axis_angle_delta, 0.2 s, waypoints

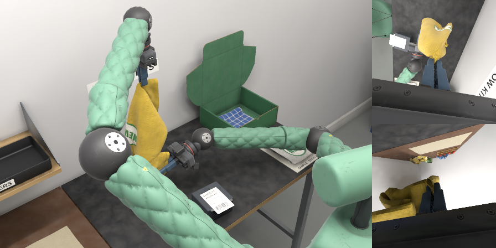R 753 110 174, 2 97 -24, -100 2 -1, 3. L 825 108 526, -1 0 -100, 100 1 -1, 3. Base. Camera -199 735 1223, 63 -50 -59, -63 -78 -2

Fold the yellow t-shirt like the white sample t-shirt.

right position: 0.8 -2.6 3.3; rotation: -0.81 0.19 -0.55 9.3; gripper: 0.0
left position: 0.1 1.1 -0.4; rotation: 0.83 -0.21 0.51 0.1; gripper: 0.0
base: 0.0 0.0 0.0
